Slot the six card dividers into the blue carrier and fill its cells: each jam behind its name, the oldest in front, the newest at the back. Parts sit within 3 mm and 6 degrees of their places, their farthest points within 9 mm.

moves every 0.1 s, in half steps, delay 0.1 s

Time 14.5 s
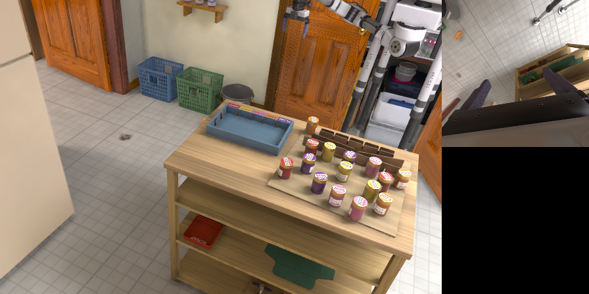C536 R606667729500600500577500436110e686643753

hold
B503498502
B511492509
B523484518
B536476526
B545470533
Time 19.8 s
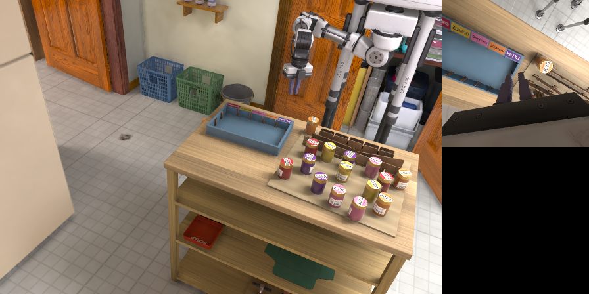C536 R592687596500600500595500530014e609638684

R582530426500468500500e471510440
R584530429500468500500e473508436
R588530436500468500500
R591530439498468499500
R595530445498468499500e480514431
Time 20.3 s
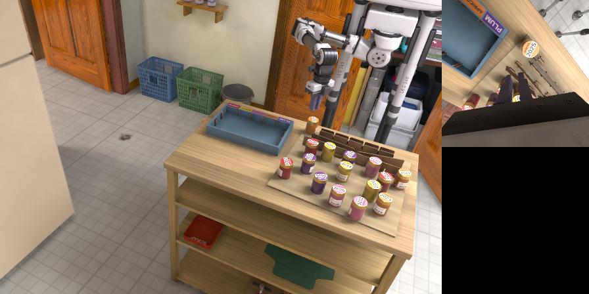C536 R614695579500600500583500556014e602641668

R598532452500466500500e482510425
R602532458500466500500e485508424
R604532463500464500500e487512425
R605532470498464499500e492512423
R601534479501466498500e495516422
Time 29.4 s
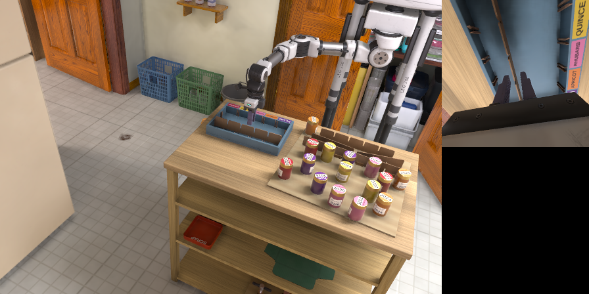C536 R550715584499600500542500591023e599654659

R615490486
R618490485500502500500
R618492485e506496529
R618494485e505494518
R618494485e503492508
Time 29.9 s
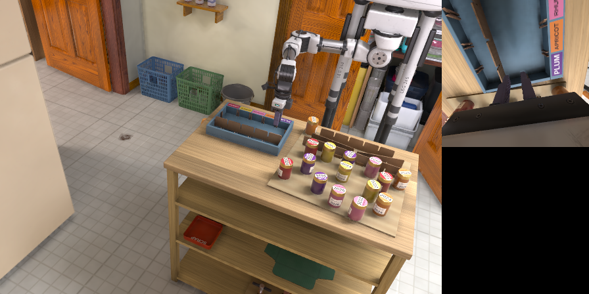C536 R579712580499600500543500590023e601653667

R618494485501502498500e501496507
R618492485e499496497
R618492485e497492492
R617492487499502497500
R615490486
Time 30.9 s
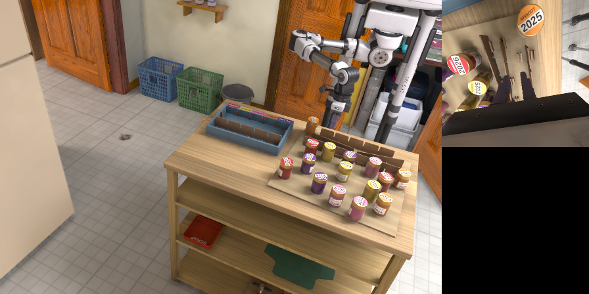C536 R637708573499600500546500589023e598650655

R604496487e494490424
R587504488e499490428
R563512492
R537518496
R516514499
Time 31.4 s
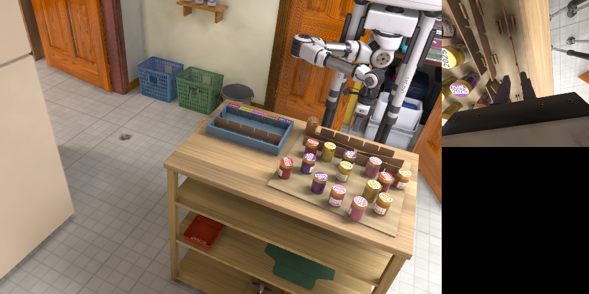C536 R656710571499600500546500589023e598650639

R504508500
R500502500
hold
hold
R499522502
R499546502500502500500
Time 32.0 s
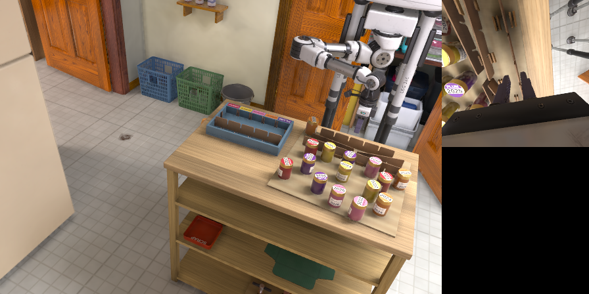C536 R657711571499600500546500589023e598651639

R499560502
R498558499
R500546500
R500534500
R500518500
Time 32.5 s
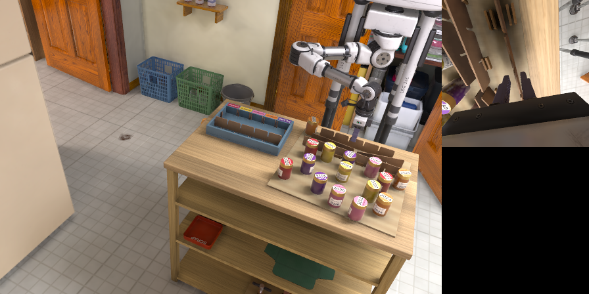C536 R657724571499600500547500588023e598658639

R500506500
hold
R500498500500500500478
R500500500
hold
hold
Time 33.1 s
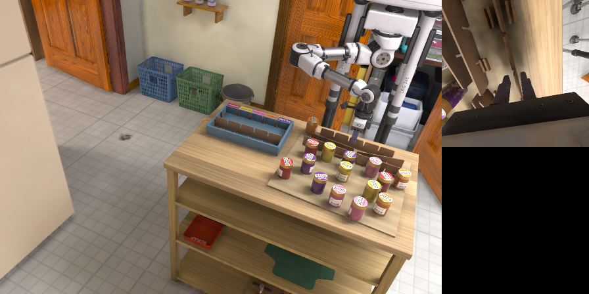C536 R657725571499600500547500588020e598659639

hold
hold
R500496500
R500484500
R500464500
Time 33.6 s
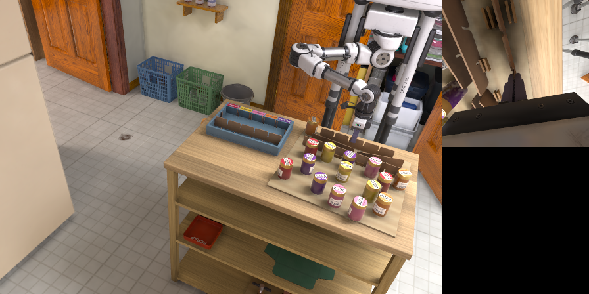C536 R657724571499600500547500588002e598658639

R497434501e496462503
R495408502e498448508
R487402505e501446516
R474414508e501458529
R445444514501498498500e503480555
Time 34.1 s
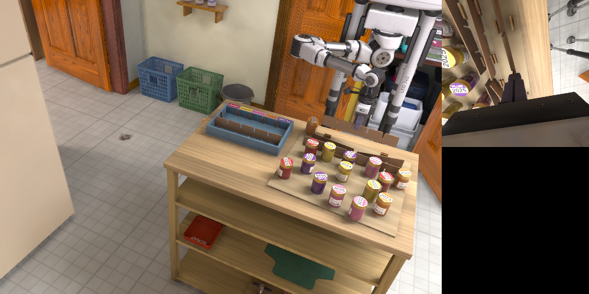C536 R654704572499600500547501588002e598647642

R415472520e503496581
R396494528e507508592
R389498529e512510586
R386500530502498501500e513512579
R384502529e515510567
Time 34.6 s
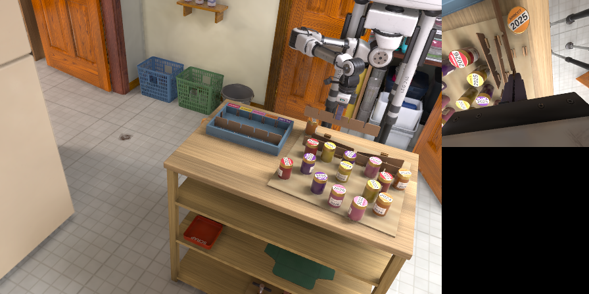C536 R630701578500600500546499589002e600649663

R384504529499498502500e516508559
R386508530e516506550
R387508528499498502500e513510542
R387508528e510508529
R387508528500498500500e509508524
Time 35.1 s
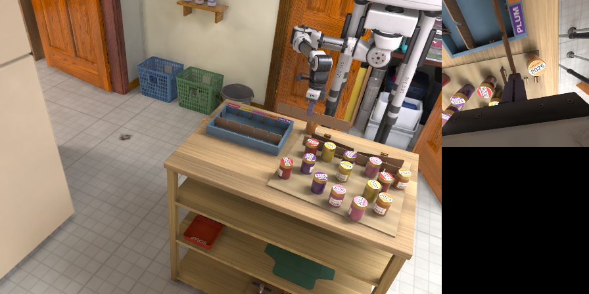C536 R601702585500600500544500590002e603651675

R386508530e506504516
R386508530e503504508
R387508528501498503500e500504500
R387510528e499504497
R387508528e494502488
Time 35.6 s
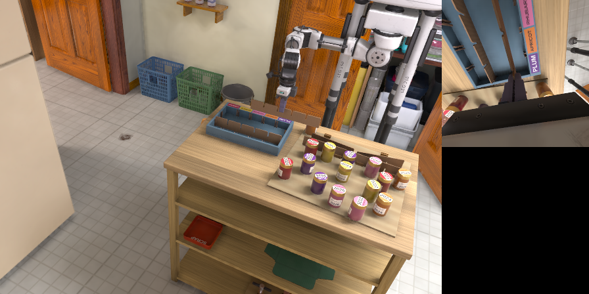C536 R572704593500600501543499590002e604652677

R387508528e492500480
R392510526500498500500e491500473
R410522521
R433530515
R461532508
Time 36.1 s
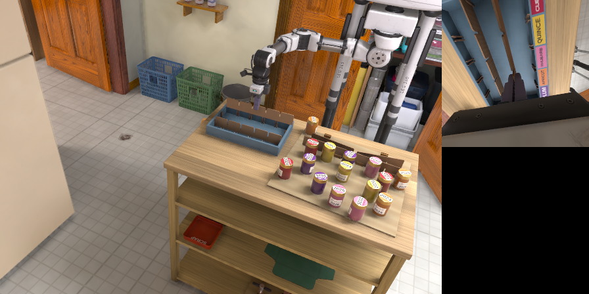C536 R548709599501600501542499591002e602654671

R483526503
R496514500
R501504498499500502500
R501500498
hold
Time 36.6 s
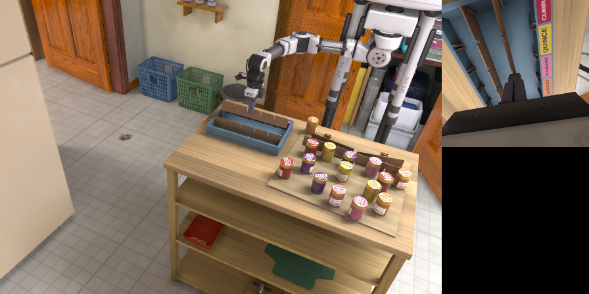C536 R546712600500600500542500591002e602656670

hold
R500506500498500495500
R500510500495500491500
R500518500
R500522500497500496500
R497518501
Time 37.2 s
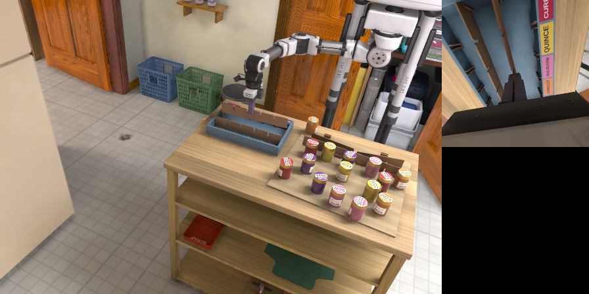C536 R546715600504600498542500591002e602658670

R494512504502500501500
R496520500506500512500e502494505
R501534498508500520500
R503538499505500513500
R503532499500500500500
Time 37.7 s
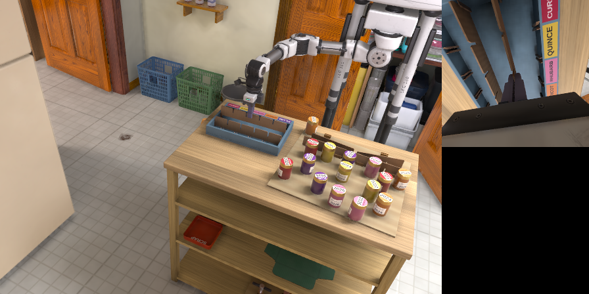C536 R546720600496600502542500591002e602659671

R502522501497500492500
R503516499
hold
hold
R500504500500500500521
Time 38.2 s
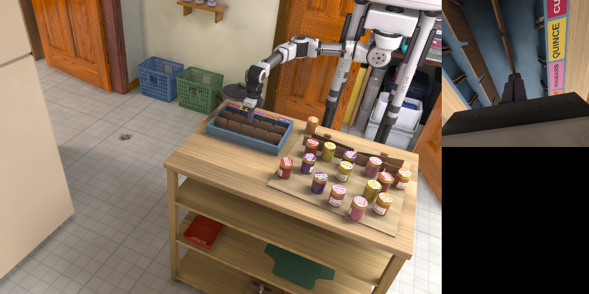C536 R546724600499600501542500591002e602662670

hold
hold
hold
R500500500
hold
R500498500
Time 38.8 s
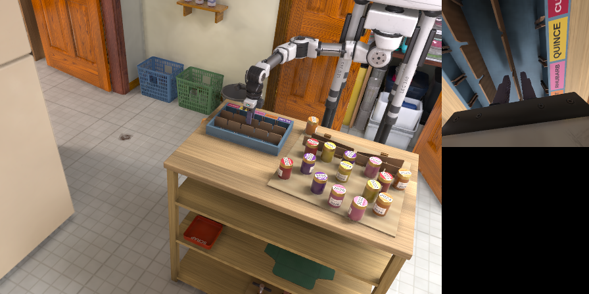C536 R546725600499600501542500591023e602662670

R500484500
R504468497
R515450492
R535446481
R565456467500502500500e502476510
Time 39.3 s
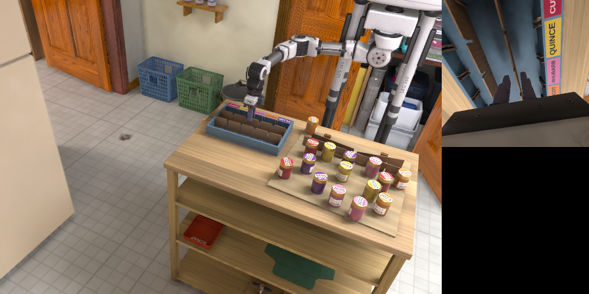C536 R548718599499600501542500591023e602658671

R589476454e503484508
R602486449501504498500e501494503
R605490448e498498495
R605490448e496496489
R604488445500502500500e494494484
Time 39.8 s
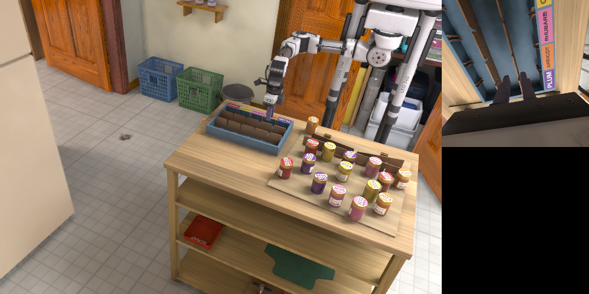C536 R571712587499600501544500590023e602656671

R604486445500504500500e491496472
R605488446e491498467
R604488445499504497500e489494462
R603490447
R602490449500502500500
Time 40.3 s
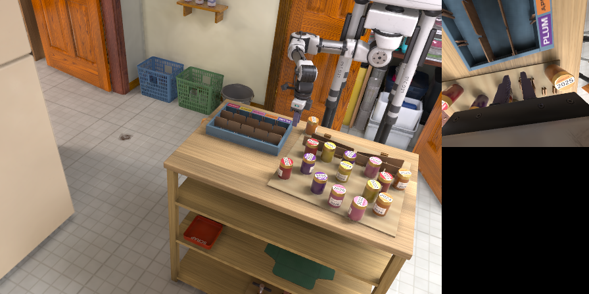C536 R597709574499600500547500588023e600655662

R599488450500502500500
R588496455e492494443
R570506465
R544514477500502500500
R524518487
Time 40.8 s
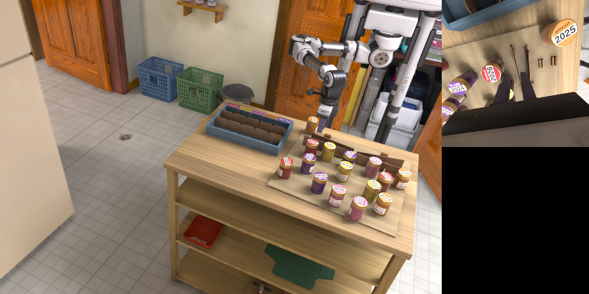C536 R618708563499600500548500588023e598654650

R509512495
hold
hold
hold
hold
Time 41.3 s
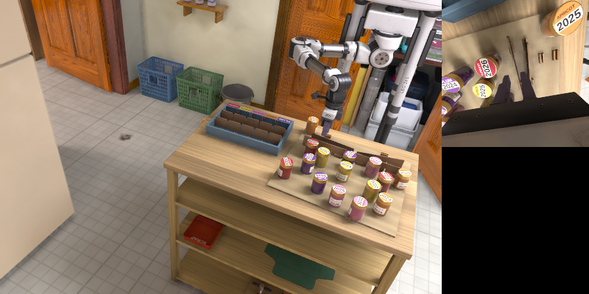C536 R620710562499600500549500587023e598655649

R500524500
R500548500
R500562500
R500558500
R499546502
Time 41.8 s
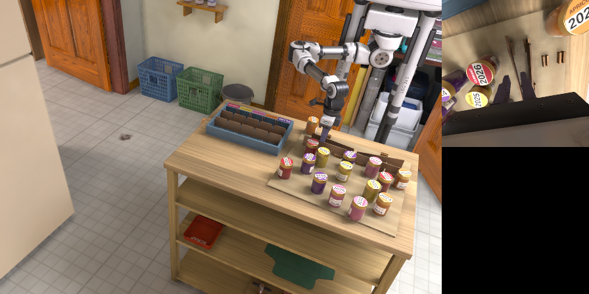C536 R620721562499600500549500587023e598661649

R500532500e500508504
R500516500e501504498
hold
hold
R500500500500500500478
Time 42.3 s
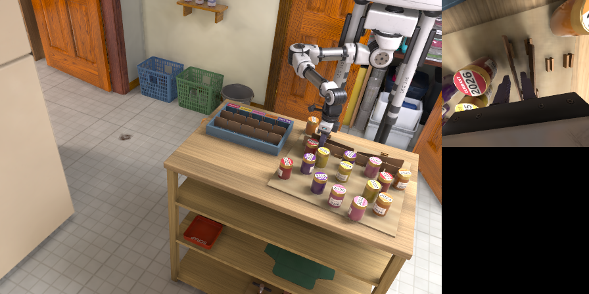C536 R620725562499600500549500587023e598663649

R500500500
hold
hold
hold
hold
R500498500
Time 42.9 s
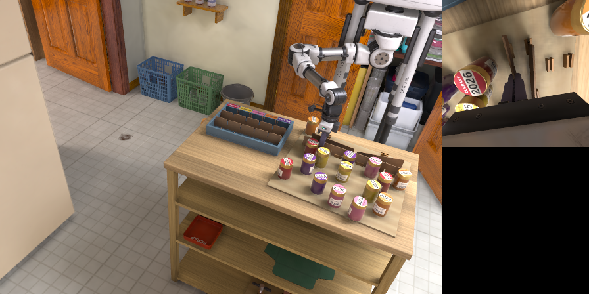C536 R620725562499600501549500587002e598663649

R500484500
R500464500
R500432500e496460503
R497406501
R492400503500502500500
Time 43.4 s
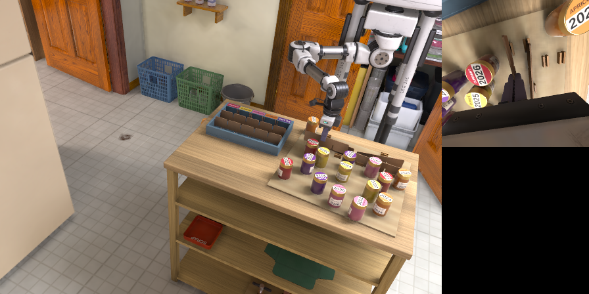C536 R620713562499600500549500587002e598656649

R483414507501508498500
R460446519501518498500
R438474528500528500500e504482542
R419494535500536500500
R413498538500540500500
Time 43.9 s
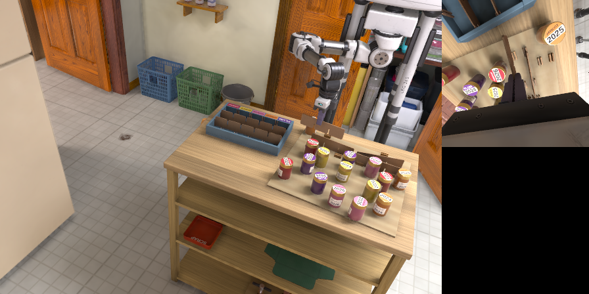C536 R609700567499600500563500578002e599650656

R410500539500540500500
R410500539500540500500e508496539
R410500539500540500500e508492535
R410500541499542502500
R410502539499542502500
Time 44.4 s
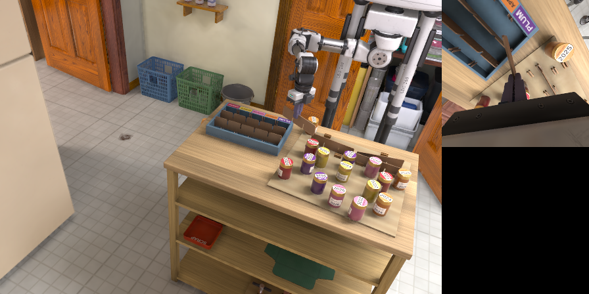C536 R586700577500600500586500551002e600650665

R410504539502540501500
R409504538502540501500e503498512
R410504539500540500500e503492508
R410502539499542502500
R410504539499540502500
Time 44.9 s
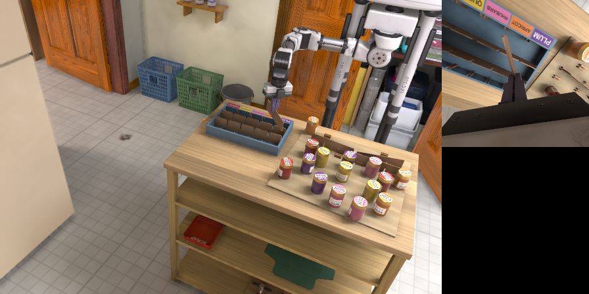C536 R564702587500600500598500517002e601651668

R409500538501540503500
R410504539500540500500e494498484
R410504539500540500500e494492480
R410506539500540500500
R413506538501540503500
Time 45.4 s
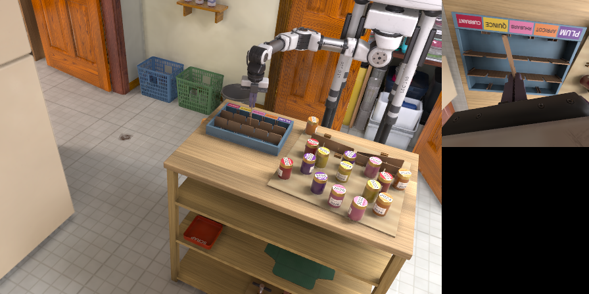C536 R541702597501600500598499482002e600650664

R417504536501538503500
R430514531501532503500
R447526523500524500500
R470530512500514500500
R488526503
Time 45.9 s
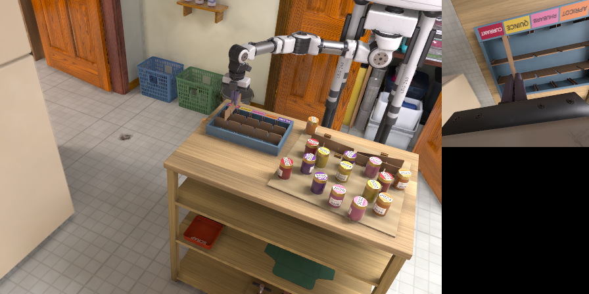C536 R525707604501600501591500459002e599653656

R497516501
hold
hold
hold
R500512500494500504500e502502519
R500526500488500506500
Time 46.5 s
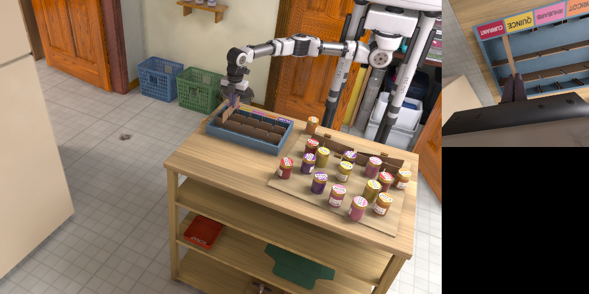C536 R525709604500600500591500458002e599654657

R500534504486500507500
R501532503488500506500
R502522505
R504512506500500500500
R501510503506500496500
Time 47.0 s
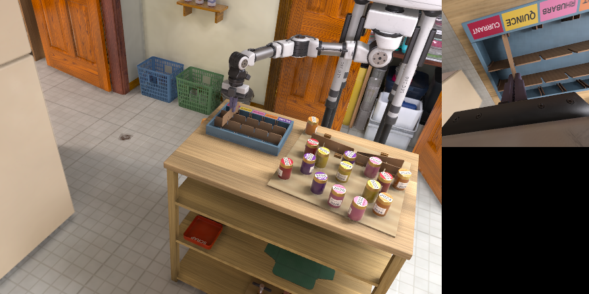C536 R525715605496600492591501458002e600658664

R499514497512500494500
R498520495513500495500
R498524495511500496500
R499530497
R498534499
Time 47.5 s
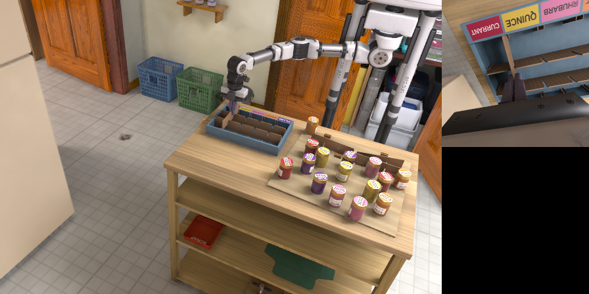C536 R525719604499600500591501458002e599659656

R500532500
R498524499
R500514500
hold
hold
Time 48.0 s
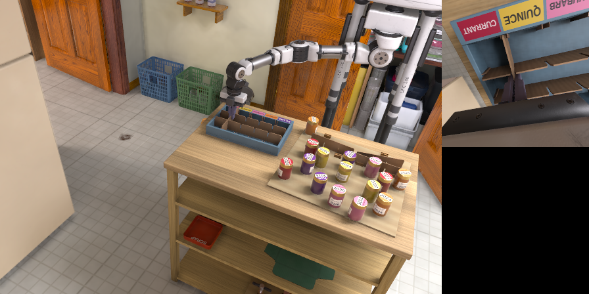C536 R525724604500600501591501458002e599662656

R500506500498500499521
hold
hold
hold
hold
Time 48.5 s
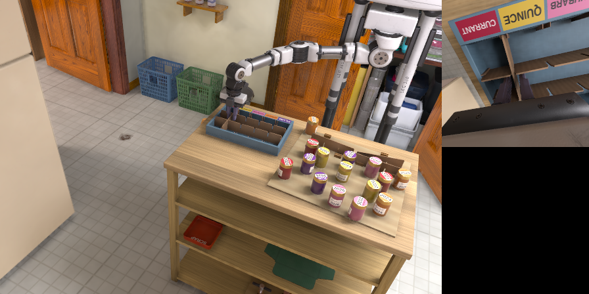C536 R525725604500600501591500458023e599662656

hold
R500492500
R500476500e500480504
R504452497500498500500
R511430496500496500500
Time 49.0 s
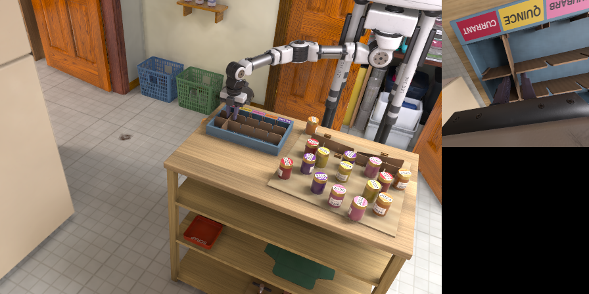C536 R525722604500600500591500459023e599659656

R530432488500488500500
R559454479500476500500
R586480468500466500500e510490549
R601492464500462500500e512494550
R607496462500460500500e510498540
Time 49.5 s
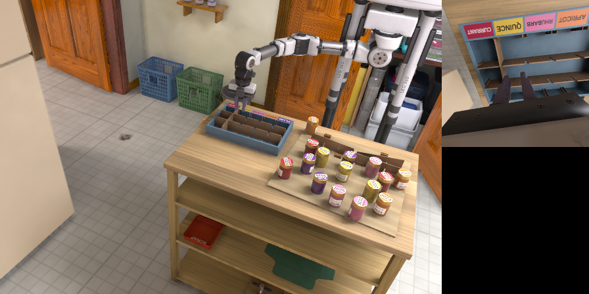C536 R538710599499600500597501475023e601654666

R607498460501458498500e510502531
R607496460501458498500e506500520
R607496460499458497500e506500516
R607496462499458497500e504502511
R607494460499458497500e500500500
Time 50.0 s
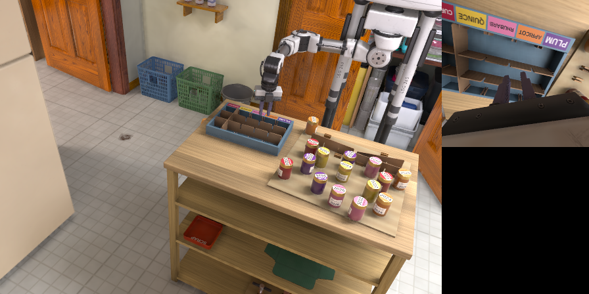C536 R565709590499600500599501511023e602654672

R607496460500458500500e499502497
R606496459500458500500e496500489
R605494461501458498500e494498484
R607496462501458498500e492498474
R607494462501460498500e490496469
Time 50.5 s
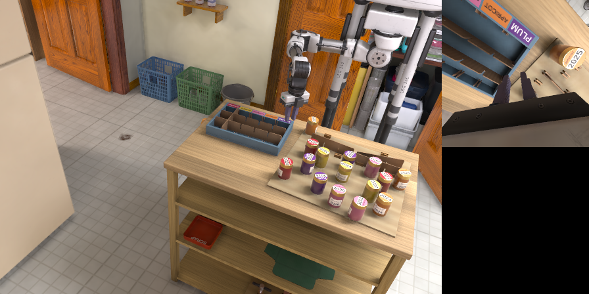C536 R592708580499600500589501546023e601654669

R607498460501460498500e489498464
R605496461500458500500
R605494461500458500500
R597498464499462497500
R583506469499468497500e492502452
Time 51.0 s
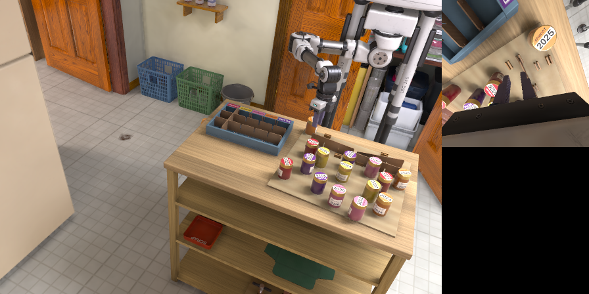C536 R618707571499600500567500574023e599654657

R561514478500476500500
R536520489500486500500
R516518494
hold
hold
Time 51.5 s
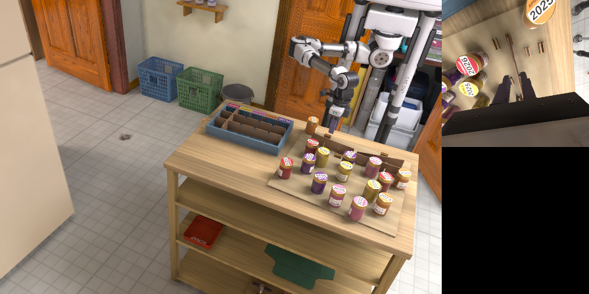C536 R629710566500600500556500583023e598655651

hold
R494500504
R490502506
R488502507
R490500506
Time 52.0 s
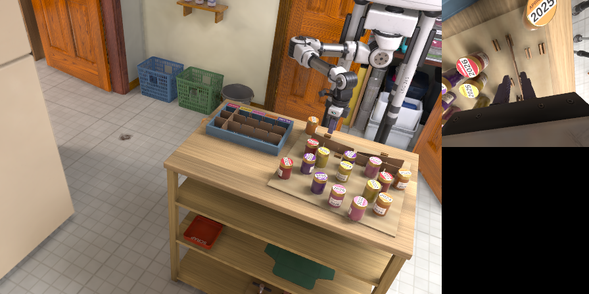C536 R628711567500600500556500583023e598656652

R494500504
hold
hold
hold
R499524502500498500500
R498546504
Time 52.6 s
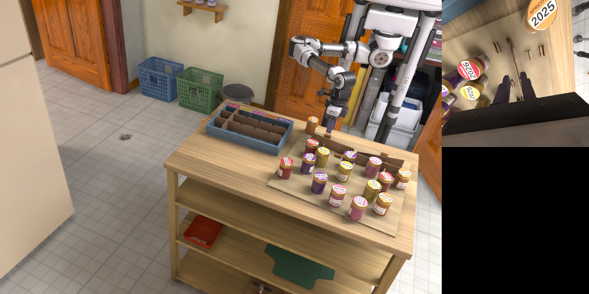C536 R627711568500600500556500583023e598656653

R498560504
R499558502
R500548500e502518501
R500534500
R500516500
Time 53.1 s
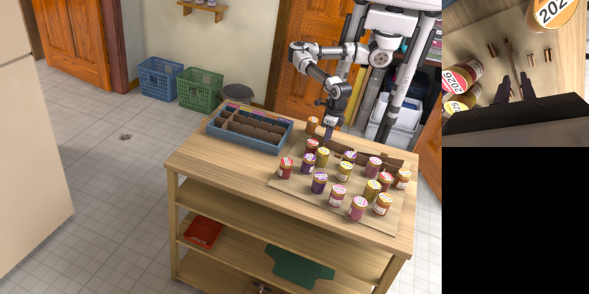C536 R627724568500600500555500583023e599662654

hold
hold
R500500500500500500478
hold
hold
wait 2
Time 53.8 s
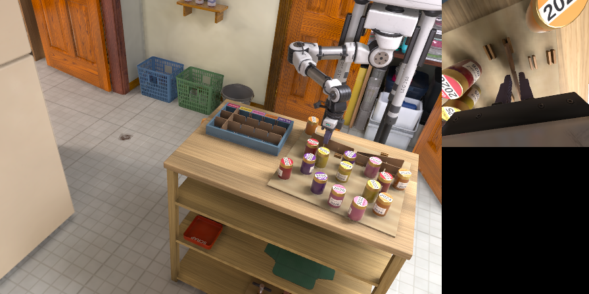C536 R627725568500600500555500583003e599663654

hold
R500496500
R500482500
R497462501500502500500
R485432504500506500500
R469404510500514504500
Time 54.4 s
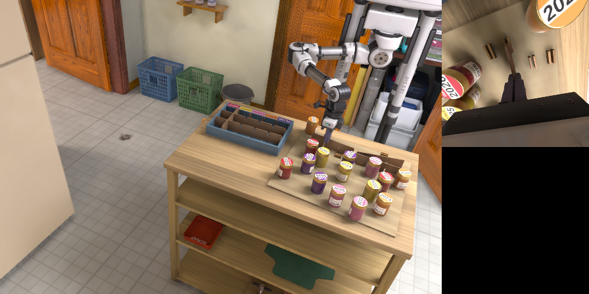C536 R627724568502600500556499583002e599662656

R440400520503526508500
R417414536508538511500e501438529
R396426546510548511500e505438536
R395428543509554513500
R396440541509556513500
